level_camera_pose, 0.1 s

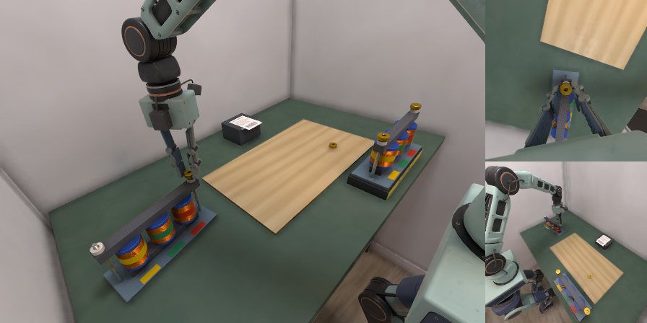R -162 319 445, 0 100 -1, 97 0 -25, 26. Base. Camera 1276, -5 57 82, 100 9 0
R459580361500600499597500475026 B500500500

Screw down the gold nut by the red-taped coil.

R459580362500600500576500435016
